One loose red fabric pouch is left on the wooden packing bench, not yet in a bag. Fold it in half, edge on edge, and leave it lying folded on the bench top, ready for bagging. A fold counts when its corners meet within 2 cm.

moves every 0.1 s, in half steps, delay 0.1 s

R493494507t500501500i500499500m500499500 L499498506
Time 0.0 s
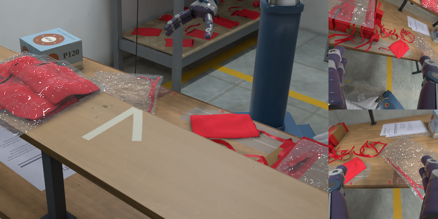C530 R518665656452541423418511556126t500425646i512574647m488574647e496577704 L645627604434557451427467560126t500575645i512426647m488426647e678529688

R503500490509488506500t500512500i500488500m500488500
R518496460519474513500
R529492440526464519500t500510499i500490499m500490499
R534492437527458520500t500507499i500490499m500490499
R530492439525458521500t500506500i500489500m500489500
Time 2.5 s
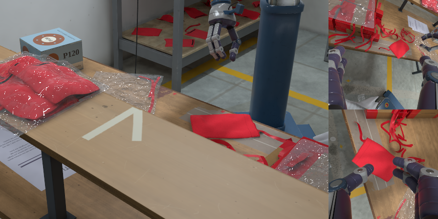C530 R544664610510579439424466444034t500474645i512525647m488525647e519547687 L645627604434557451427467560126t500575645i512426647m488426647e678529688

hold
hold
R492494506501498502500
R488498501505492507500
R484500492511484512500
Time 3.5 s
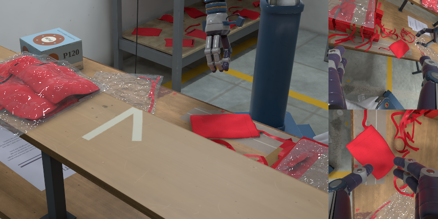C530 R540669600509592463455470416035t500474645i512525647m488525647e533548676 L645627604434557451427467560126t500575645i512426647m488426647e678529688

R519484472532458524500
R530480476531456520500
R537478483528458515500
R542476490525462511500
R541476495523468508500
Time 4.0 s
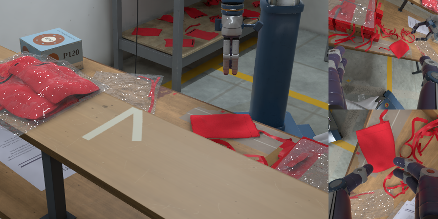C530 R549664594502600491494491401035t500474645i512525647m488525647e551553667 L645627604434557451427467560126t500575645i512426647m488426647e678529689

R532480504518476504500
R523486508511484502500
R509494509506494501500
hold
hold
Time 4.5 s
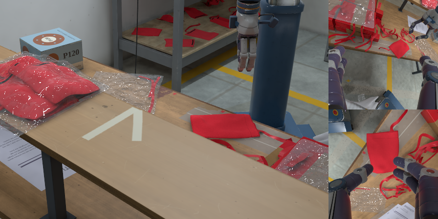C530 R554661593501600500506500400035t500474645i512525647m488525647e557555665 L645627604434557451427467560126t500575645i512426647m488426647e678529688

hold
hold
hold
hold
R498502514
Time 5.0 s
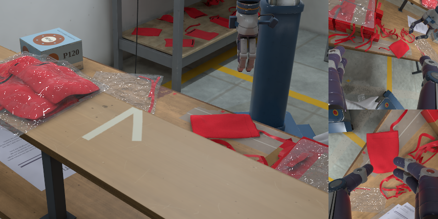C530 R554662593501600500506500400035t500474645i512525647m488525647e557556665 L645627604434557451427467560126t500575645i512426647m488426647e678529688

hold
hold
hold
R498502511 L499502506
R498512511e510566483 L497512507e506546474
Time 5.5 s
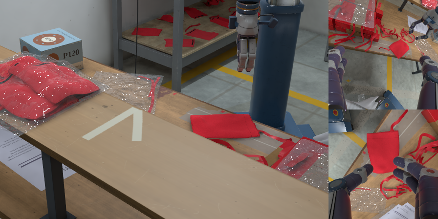C530 R554662593501600500506500400035t500474645i512525647m488525647e557556665 L645627604434557451427467560126t500575645i512426647m488426647e679529688

R498526511500500500500e511582485 L496526505e507560475
R497540510e511594485 L498538504e507574475
R496546505e512602482 L498546504e507578473
R497550507e513604481 L499550506e508580470
R499546508e513600484 L499546506e507578473
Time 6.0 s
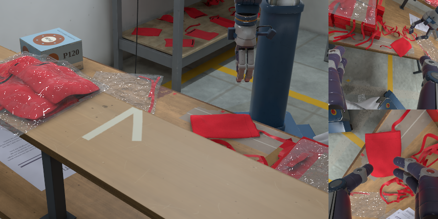C530 R554673594501600500506500400035t500474645i512525647m488525647e557566665 L645638604434557451427467560126t500575645i512426647m488426647e679539688

R499538506e513596484 L499540506e507574475
R499532506498500501500e511592485 L497536507e505570477
R497536507e511594485 L497538507e505572477
R497538507e511596485 L498540504e505574477
R497544507e511600485 L498542504e507576475
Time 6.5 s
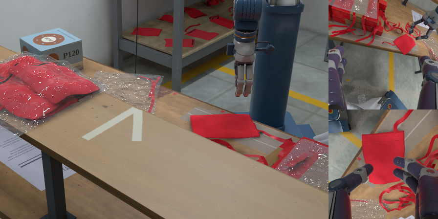C530 R554684594501600500507500400035t500474645i512525647m488525647e557577665 L645649604434557451427467560126t500575645i512426647m488426647e679550687

R497540507e511596485 L498540504e505574477
R497540507e511598485 L499542506e505574477
R497538507e511596485 L499540506e505574477
R497540507e511598485 L497542507e505574477
R497538507e511594485 L497538507e505572479
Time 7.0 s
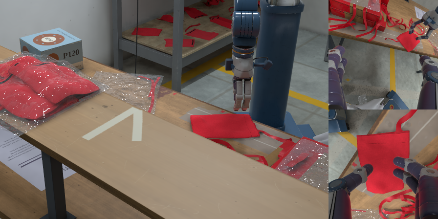C530 R554695594501600500507500400035t500474645i512525647m488525647e557589665 L645661604434557451427467560126t500575645i512426647m488426647e679562687

R499526506e511584487 L498526504e504564482
R497514507 L498514504e506552481
hold
R497496507
L499500506
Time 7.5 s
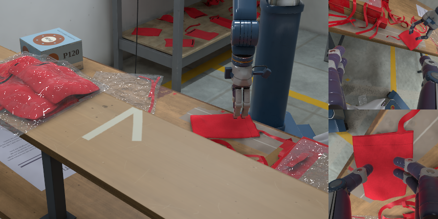C530 R554699594501600500507500400035t500474645i512525647m488525647e557593665 L645664604434557451427467560126t500575645i512426647m488426647e678566688

hold
hold
R502512506
R503534505
R503544505
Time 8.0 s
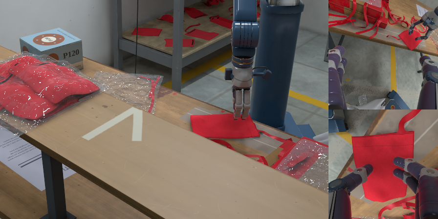C530 R554702594501600500507500400035t500474645i512525647m488525647e558596664 L645664604434557451427467560126t500575645i512426647m488426647e679567688

R502538506
R499526506
R497520507
R497514507
R497512510
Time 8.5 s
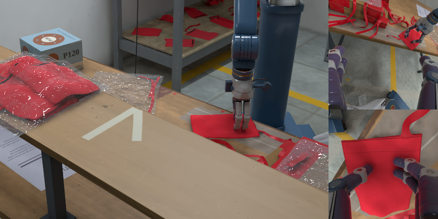C530 R555709593501600499507499400035t500473645i512525646m488525646e558601663 L645664605434557451427467560126t500575645i512426647m488426647e679566688

R497510510
R497508510
hold
hold
hold
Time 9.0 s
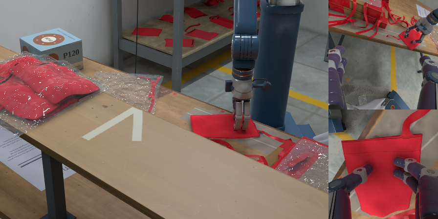C530 R555709594501600499507499400035t500474645i512525646m488525646e558601663 L645664604434557451427467560126t500575645i512426647m488426647e679567688

R497506507t500499501
hold
hold
Rt500500501i500499501m500500501
Rt500505500i500495500m500496500
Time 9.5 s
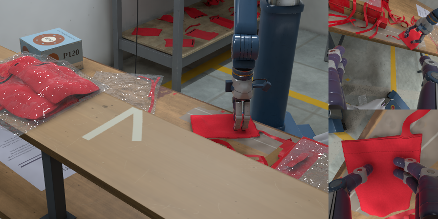C530 R555709593500600500507500400035t500474646i512525647m488525647e558601663 L645664605434557451427467560126t500575645i512426647m488426647e679567688

Rm500495500
Rt500506500i500494500m500495500
R497506510t500505500i500495500m500495500
Rt500505500i500495500m500495500
Rt500505500i500495500m500495500
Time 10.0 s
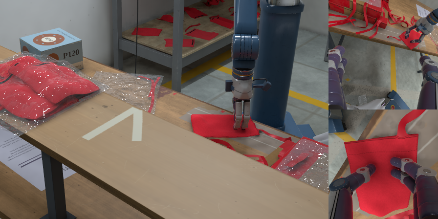C530 R555709594501600500507500400023t500479646i512519647m488520647e558601663 L645664604434557451427467560126t500575645i512426647m488426647e679567688

R497506507t500501500i500495500m500495500
Ri500495500m500494500
Ri500494500m500494500
Ri500494500m500494500
Ri500494500m500494500
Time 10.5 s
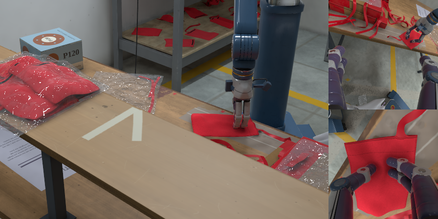C530 R555709594500600500507500400017t500479646i512512647m488514647e558601663 L645664604434557451427467560126t500575645i512426647m488426647e679567688

Ri500494500m500494500
Ri500494500m500494500
Ri500494500m500494500
R497506510i500494499m500494499
Ri500494499m500493499
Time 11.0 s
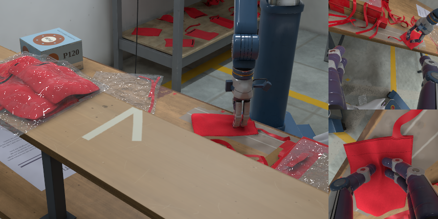C530 R555709593500600499507499400010t500479646i512504647m488508647e558601663 L645664604434557451427467560126t500575645i512426647m488426647e679567688

hold
Rm500494500
Rt500502500i500499500m500499500
Rt500506498i500496498m500497498
Rt500511497i500493497m500494497
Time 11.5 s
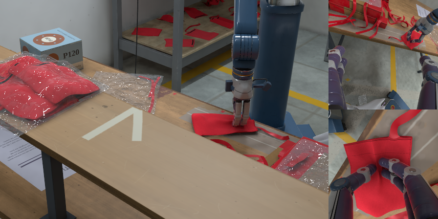C530 R555709594500600500507500400004t500480645i512500646m488503646e558601663 L645664604434557451427467560126t500575645i512426647m488426647e679567688

Rt500512496i500492496m500493496
hold
Rm500495498
hold
hold
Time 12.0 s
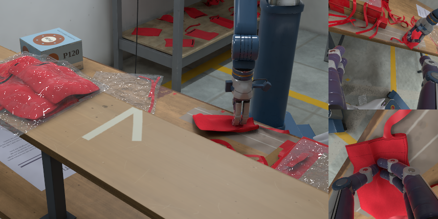C530 R555709594501600500507500400000t500485644i512498645m488500645e558601663 L645664604434557451427467560126t500575645i512426647m488426647e679567688

hold
hold
hold
hold
hold
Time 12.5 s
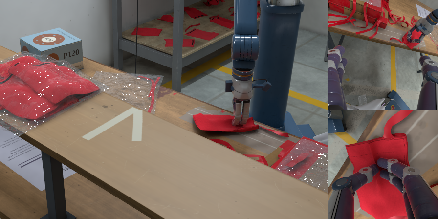C530 R555709594501600500507500400000t500485644i512498645m488500645e558601663 L645664604434557451427467560126t500575645i512426647m488426647e679567688

hold
hold
hold
hold
hold
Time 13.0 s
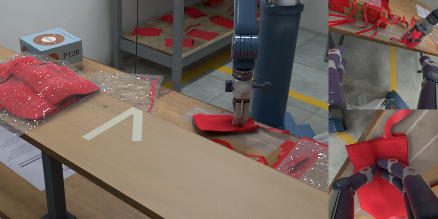C530 R555709594501600500507500400000t500485644i512498645m488500645e558601663 L645664604434557451427467560126t500575645i512426647m488426647e679567688

hold
hold
hold
hold
hold
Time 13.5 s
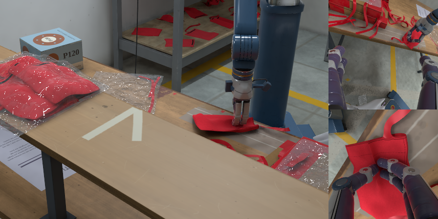C530 R555709594501600500507500400000t500485644i512498645m488500645e558601663 L645664604434557451427467560126t500575645i512426647m488426647e679567688

hold
hold
hold
hold
hold
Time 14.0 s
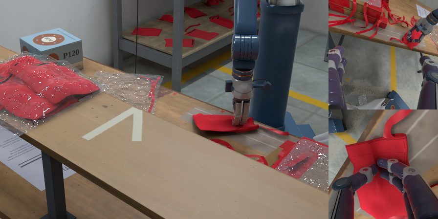C530 R555709594501600500507500400000t500485644i512498645m488500645e558601663 L645664604434557451427467560126t500575645i512426647m488426647e679567688

hold
R497468507
R496436505500504497500
R493418505498512484500
R489418508499520471500m500496498
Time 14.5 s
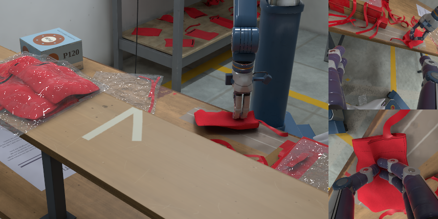C530 R555699594505600500503499400000t500486644i512498645m488499645e556593665 L645665604434557451427467560126t500575645i512426647m488426647e679567688

R483430507498526460500
R481444504498530452500
R479456505496532449500
R480462507491530450500
R480468507487530450500
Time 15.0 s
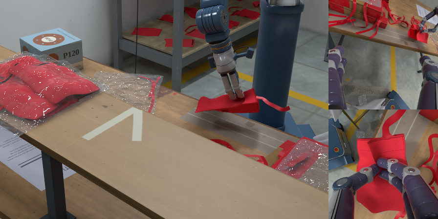C530 R552686593543589490478500402000t500486644i512498645m488499645e539589672 L645665604434557451427467560126t500575645i512426647m488426647e679567688

R479472508484530450500
R479476508484528450500
R480480507482528451500
R480484507479526453500
R481486508475526451500
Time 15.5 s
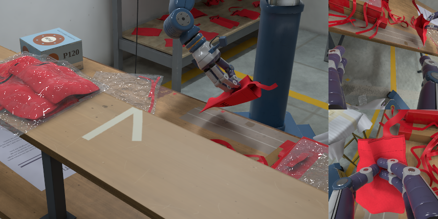C530 R548679593572559463454500411000t500486644i512498645m488499645e522592680 L645664604434557451427467560126t500575645i512426647m488426647e679567688

R483488507474522453500
R483490507472522454500
R482490506469518453500
R482492506466514453500t500507497
R483494504465508454500
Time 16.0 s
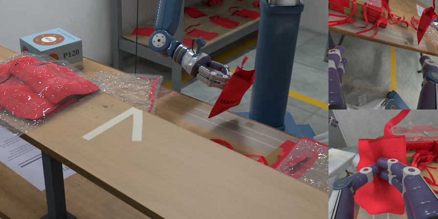C530 R544676593579513440440500420000t500486644i512498645m488499645e516605681 L645664604434557451427467560126t500575645i512426647m488426647e679567688

R488496504467502457500
R495498506477500472500
hold
R503496508498500497500
R502496506
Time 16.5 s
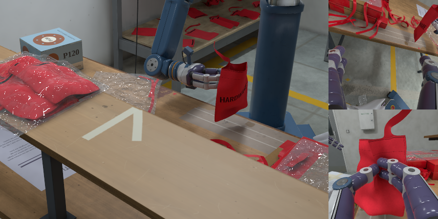C530 R542675593578487439439500421000t500486644i512498645m488499645e521618675 L645664604434557451427467560126t500575645i512426647m488426647e679567688

hold
hold
hold
hold
hold
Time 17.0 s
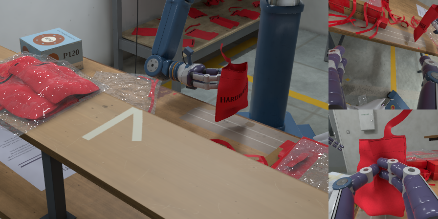C530 R542675592578486440439500421000t500486644i512498645m488499645e521619675 L645664604434557451427467560126t500575645i512426647m488426647e679567688

hold
R480494514497498502500
R461494521493498505500
R451494525495496506500
R453494526495496506500
